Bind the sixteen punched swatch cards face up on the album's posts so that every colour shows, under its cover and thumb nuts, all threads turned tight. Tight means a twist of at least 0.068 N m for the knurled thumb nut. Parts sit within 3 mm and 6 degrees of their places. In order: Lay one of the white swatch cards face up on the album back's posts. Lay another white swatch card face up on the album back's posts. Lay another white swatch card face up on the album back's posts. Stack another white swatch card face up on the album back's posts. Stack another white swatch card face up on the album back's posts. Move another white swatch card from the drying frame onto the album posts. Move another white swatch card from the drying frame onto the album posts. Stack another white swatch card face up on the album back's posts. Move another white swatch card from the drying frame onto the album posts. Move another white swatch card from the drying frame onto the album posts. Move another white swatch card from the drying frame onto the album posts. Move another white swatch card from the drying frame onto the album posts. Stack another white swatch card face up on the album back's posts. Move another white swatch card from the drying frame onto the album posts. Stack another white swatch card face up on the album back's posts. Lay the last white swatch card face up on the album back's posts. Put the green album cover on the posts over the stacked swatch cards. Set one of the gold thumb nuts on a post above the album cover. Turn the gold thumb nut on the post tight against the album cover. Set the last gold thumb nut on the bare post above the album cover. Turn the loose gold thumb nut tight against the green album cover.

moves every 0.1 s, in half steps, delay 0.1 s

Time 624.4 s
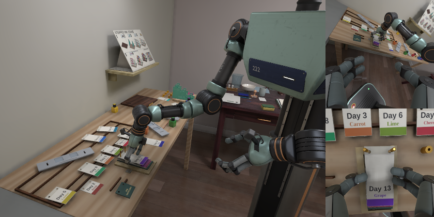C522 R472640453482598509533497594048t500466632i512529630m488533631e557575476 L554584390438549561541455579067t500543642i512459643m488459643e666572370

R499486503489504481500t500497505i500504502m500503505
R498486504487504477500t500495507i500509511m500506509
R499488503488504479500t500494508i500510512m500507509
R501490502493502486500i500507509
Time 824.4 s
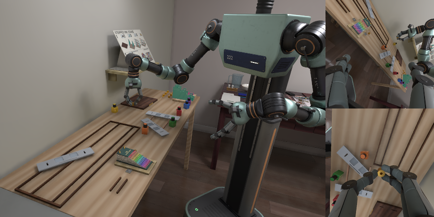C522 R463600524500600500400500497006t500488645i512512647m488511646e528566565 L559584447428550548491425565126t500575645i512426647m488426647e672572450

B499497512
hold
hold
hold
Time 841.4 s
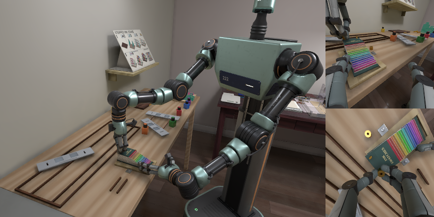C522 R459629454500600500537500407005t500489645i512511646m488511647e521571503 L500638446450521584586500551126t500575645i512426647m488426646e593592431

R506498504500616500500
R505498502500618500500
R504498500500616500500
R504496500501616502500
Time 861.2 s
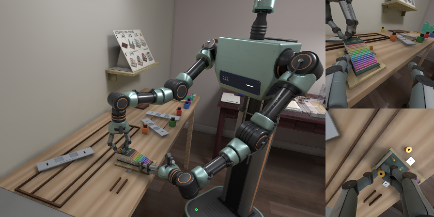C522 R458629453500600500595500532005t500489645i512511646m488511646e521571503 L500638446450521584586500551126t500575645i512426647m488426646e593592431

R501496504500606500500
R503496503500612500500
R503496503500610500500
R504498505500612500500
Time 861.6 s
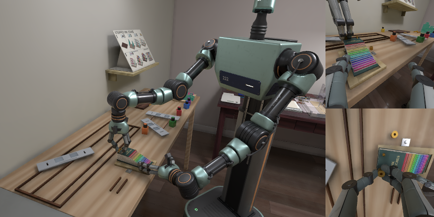C522 R458629454500600500587500450005t500489645i512511646m488511646e521571503 L500638446450521584586500551126t500575645i512426647m488426646e593592431

R504498505500610500500
R504498505500612500500
R505496502500612500500
R505498502500610500500
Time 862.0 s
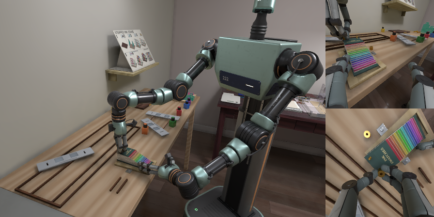C522 R458629454500600500535500406005t500489645i512511646m488511646e521571504 L500638446450521584586500551126t500575645i512426647m488426646e593592431

R504498500500612500500
R504498500500610500500
R504496500500612500500
R506496500500612500500
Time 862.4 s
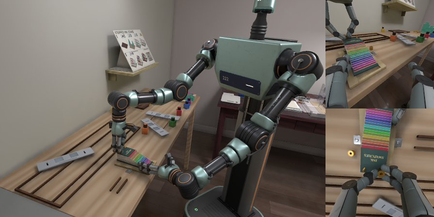C522 R459629454500600500458500409005t500489645i512511646m488511646e521572504 L500638446450521584586500551126t500575645i512426647m488426646e593592431

R504496500500610500500
R504498500500612500500
R504498500500612500500
R504496499500610500500
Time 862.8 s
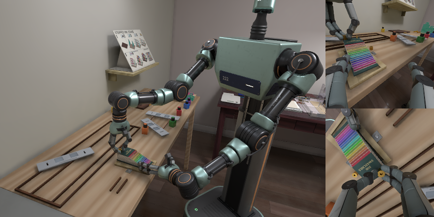C522 R459629454500600500406500465005t500489645i512511646m488511646e522572504 L500638446450521584586500551126t500575645i512426647m488426646e593592431

R502496499500612500500
R501496497500614500500
R502498499500612500500
R502496499500606500500
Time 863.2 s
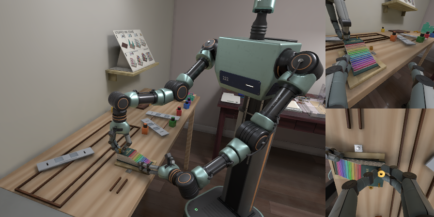C522 R459629453500600500410500543005t500489645i512511646m488511646e522572503 L500638446450521584586500551126t500575645i512426647m488426646e593592431

R503498501500590500500
R502498499500572500500
R501498502500564500500
R501496502500564500500
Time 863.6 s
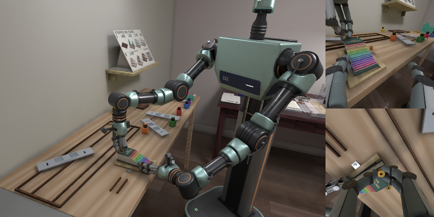C522 R459629453500600500451500587005t500489645i512511646m488511646e521571503 L500638446450521584586500551126t500575645i512426647m488426646e593592431

R501498502500562500500
R503498501500562500500
R500496500500564500500i500492497m500490496
R501496502500562500500
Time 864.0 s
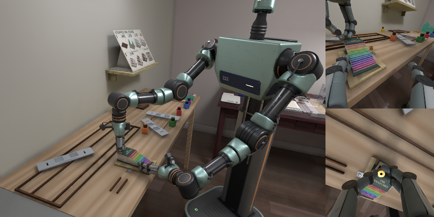C522 R459629453500600500494500600005t500489645i512511646m488511646e521571503 L500638446450521584586500551126t500575645i512426647m488426646e593592431

R501496502501562502500
R503498501501564502500 Lm500500501
R503498501500564500500 Lm500501501
R503498501500560500500m500491496
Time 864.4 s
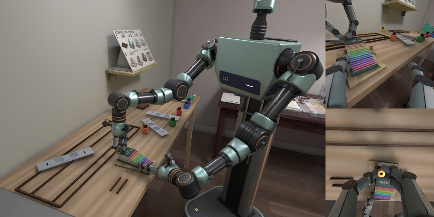C522 R459629453500600500537500593005t500489645i512510646m488512646e521571503 L500638446450521584586500551126t500575645i512426647m488424646e593592431

R501498502500540500500
Lm500503501
hold
hold
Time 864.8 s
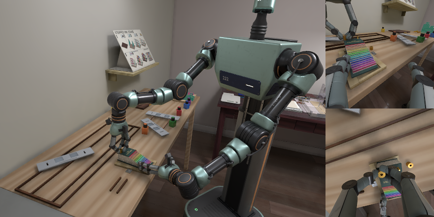C522 R458630453500600500558500582004t500490645i512507645m488513646e521570503 L500638446450521584586500551126t500575645i512426647m488425646e593592431

hold
R503496503498496501500t500505498i500498499m500494498
R505496502498486501500t500499500i500500501m500499500
R505498502500452500500t500498500i500502500m500501500 Lm500503501
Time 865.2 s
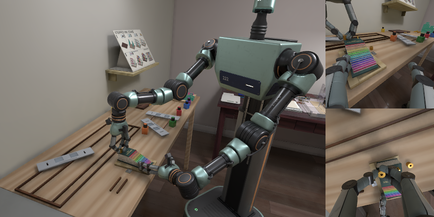C522 R459629453500600500554500584005t500489645i512508646m488514647e521571503 L500638446450521584586500551126t500575645i512426647m488426647e593592431

R504498500500416500500t500498500i500503500m500503500
R504498500501396502500t500498500i500503500m500503500
R504498500501392502500i500502500m500502500 Lm500501500
R505498502500394500500
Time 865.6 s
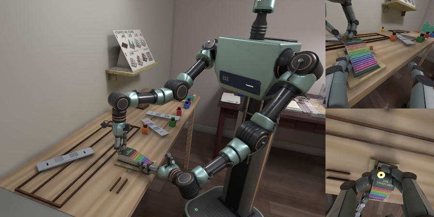C522 R459629453500600500491500600011t500486645i512511646m488516647e522571503 L500638446450521584586500551126t500575645i512426647m488428647e593592431

R505498502500392500500t500503501i500497501m500496500 Lm500499500
R504498505500390500500t500504501m500495500
R504498505500400500500t500502500i500496501m500495500 Lm500499500
R503498503500440500500t500499500i500495500m500500499
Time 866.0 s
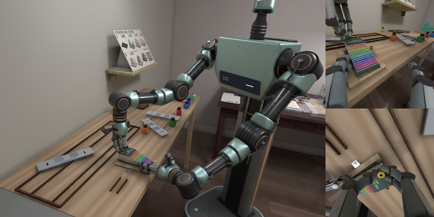C522 R459629453500600500425500566007t500487646i512509647m488515647e522572503 L500638446450521584586500551126t500575645i512426647m488427647e593592431

R503498501500482500500t500506497i500497498m500495498
R503498501500514500500t500511495i500496497m500492497
R503498501500528500500t500513495i500496497m500490497
R503498501500544500500t500509497i500498499m500491497
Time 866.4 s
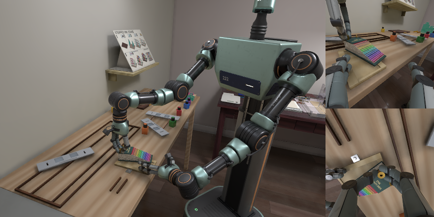C522 R460629453500600500425500567004t500489645i512505645m488515647e522572503 L500638446450521584586500551126t500575645i512426647m488427647e593592431

R502498499500556500500
R500498500500564500500
R501498502500558500500
R501498502498538501500
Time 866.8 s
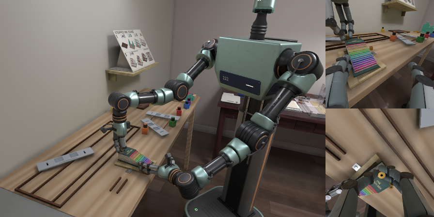C522 R459629453500600500458500591004t500490645i512505645m488515647e521571503 L500638446450521584586500551126t500575645i512426647m488426647e593592431

R503498501498514501500
Rm500488496
Rt500509496m500487495
R503500501500500500500t500510495i500499500m500486495 Lm500500499
Rt500511495i500498500
hold
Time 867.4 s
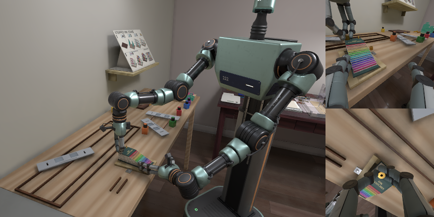C522 R459629453500600500464500593003t500490645i512504645m488515647e521571503 L500638446450521584586500551126t500575645i512426647m488426646e593592431

hold
R502498499500496500500
R499498496500494500500 Lm500500501
R495498493500490500500
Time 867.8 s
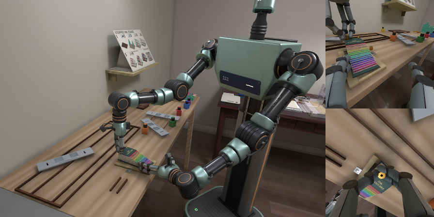C522 R459629452500600500461500592002t500490645i512503645m488515647e521570503 L500638446450521584586500551126t500575645i512426647m488425646e593592431

R495498493498490501500t500509496i500502500m500488495
R499498496498494501500t500510496i500501500m500486495
R500498500t500510495m500487495 Lm500502501
Rt500507497i500502501m500488496
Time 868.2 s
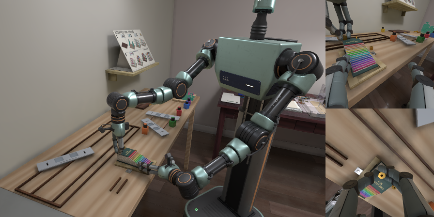C522 R458629451500600500458500591002t500490645i512504645m488516647e520568502 L500638446450521584586500551126t500575645i512426647m488425646e593592431

R501498502500500500500t500504498i500505502m500491497
Rt500505498i500504502m500489497
R503498501t500504498m500490497 Lm500502500
Ri500497498m500492497
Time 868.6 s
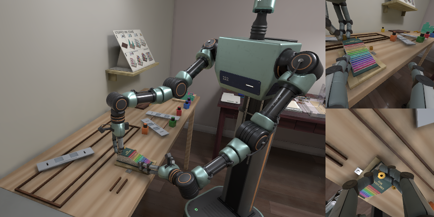C522 R458629451500600500458500591005t500489645i512508647m488515647e520568502 L500638446450521584586500551126t500575645i512426647m488426647e593592431

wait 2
R504500500
Rm500492497 Lm500501501
hold
Rt500506498m500490497
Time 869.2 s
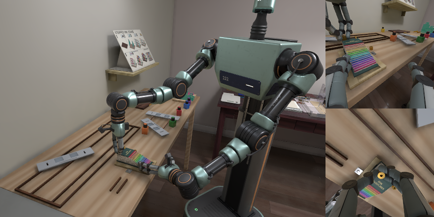C522 R458629451500600500458500591004t500489645i512505645m488515647e520568502 L500638446450521584586500551126t500575645i512426647m488426647e593592431

Rt500507497i500498499
R505498502500496500500t500504499i500499500m500495499
R507498506500492500500t500499500i500501500m500499500
R507498508500488500500t500498500i500502500m500501500
R505496507500486500500t500497500i500503500m500503500
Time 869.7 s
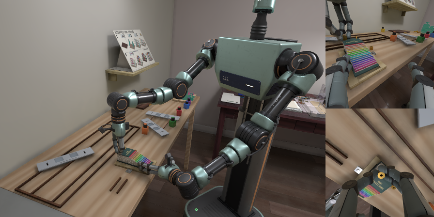C522 R459629451500600500453500588006t500487646i512505645m488516647e521569502 L500638446450521584586500551126t500575645i512426647m488427647e593592431

R504496505500488500500t500496500i500505501m500504500 Lm500499499
Rt500495500i500509501m500505500
Ri500509501m500502500
Ri500507501m500499500 Lm500499500
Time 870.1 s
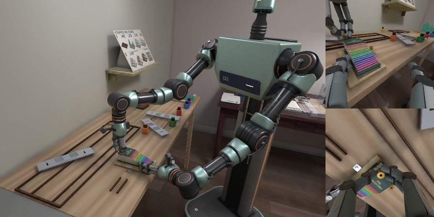C522 R459629452500600500448500586017t500483646i512513646m488520647e521570502 L500638446450521584586500551126t500575645i512426647m488426646e593592431

Rm500497500
hold
Ri500501500
R501496502i500501500
hold
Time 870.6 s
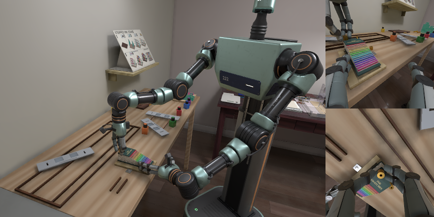C522 R459629452500600500448500586018t500482645i512517646m488517647e521570502 L500638446450521584586500551126t500575645i512426647m488426647e593592431

hold
hold
R514478518500484500500t500496500i500504500m500504500
R527462536500468500500
R544470558500462500500
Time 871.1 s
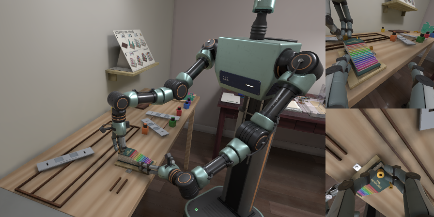C522 R460626454500600500442500582022t500480646i512519646m488519647e524575505 L500638446450521584586500551126t500575645i512426647m488426647e593592431

R554486571500462500500
R557512574500460500500
R549532564500460500500
R533546545502460499500
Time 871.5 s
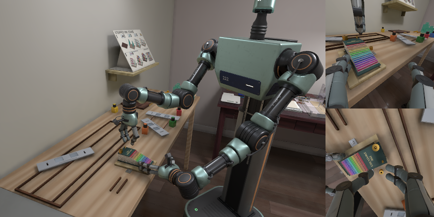C522 R470626467499600499422500563026t500478646i512521646m488521647e535590514 L500638446450521584586500551126t500575645i512426647m488426647e593592431

R518544523502462499500
R507530508501474497500
hold
R501500502500498500500
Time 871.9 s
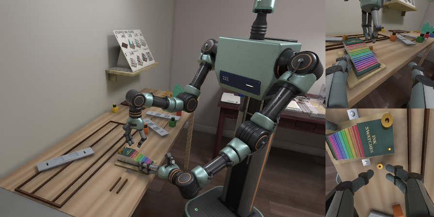C522 R474633472501600500410501544026t500478646i512521646m488521647e537592517 L500638446450521584586500551126t500575645i512426647m488426647e593591431

hold
R503498501
hold
hold
hold
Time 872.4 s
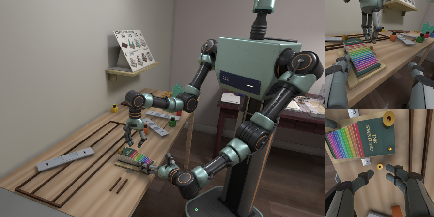C522 R474633472500600500410500544026t500478646i512521646m488521647e537592517 L500638446450521584586500551126t500575645i512426647m488426647e593592431

hold
R501514497
R499528498
R499532498
R500524500
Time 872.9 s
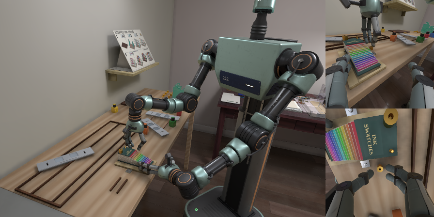C522 R473638471500600500410500544026t500478646i512521646m488521647e537593517 L500638446450521584586500551126t500575645i512426647m488426647e593592431

R503520501
R503518501499500503500
R503510501
R503502501
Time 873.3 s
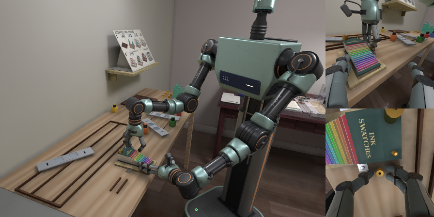C522 R473642471499600500410500544026t500478645i512521646m488521647e538593518 L500638446450521584586500551126t500575645i512426647m488426647e593592431

hold
Rt500505500i500495500m500494500
hold
Rt500505500m500494500
Rt500505500i500495500m500494499
